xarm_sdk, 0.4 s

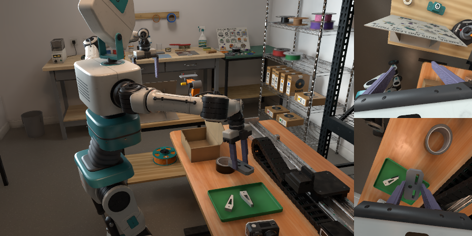R 459 -383 129, 2 -18 -98, 99 10 1, 53. L 411 411 352, 0 0 -100, 100 0 0, 128. Base. Camera -335 -1211 825, 47 80 -39, 86 -52 -3
right.set_servo_cartesian([458.6, -382.5, 129.0, 179.7, 10.2, 95.8])
right.set_gripper_position(352)
left.set_servo_cartesian([410.6, 410.9, 351.6, -179.9, -0.1, 90.1])
left.set_gripper_position(850)
base.move(0.0, 0.0, 0.0)

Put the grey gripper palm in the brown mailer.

right.set_servo_cartesian([449.0, -285.9, 143.8, 180.0, 10.0, 111.5])
right.set_gripper_position(285)
left.set_servo_cartesian([410.6, 411.0, 351.5, -180.0, -0.1, 90.1])
